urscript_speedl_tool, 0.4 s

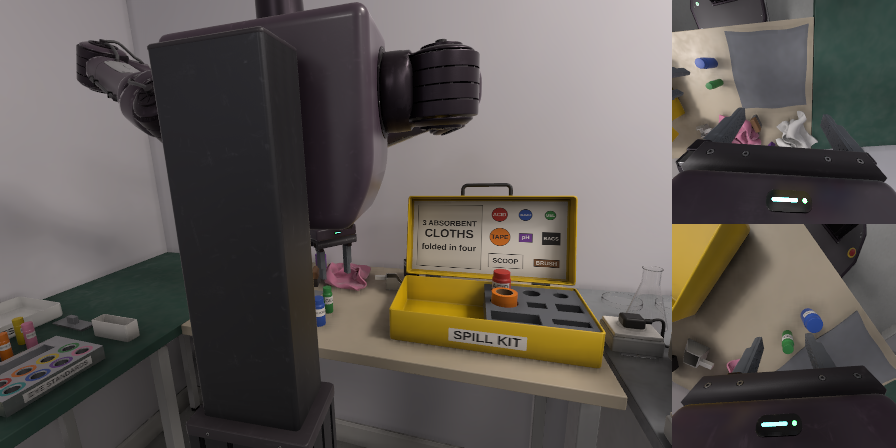R -19 320 873, 0 100 0, -87 0 -49, 60. L -272 142 1012, 0 100 -1, -86 0 51, 110. Base. Camera 450, -1 22 98, 100 5 0

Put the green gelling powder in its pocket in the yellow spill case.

speedl(in_tool([0.005, 0.001, -0.003, 0.00, 0.00, 0.00]), a=5) # right
rq_move(116) # right
speedl(in_tool([0.004, -0.004, -0.003, 0.00, 0.00, 0.00]), a=5) # left
rq_move(0) # left
set_base([0.078, 0.099, 0.001])
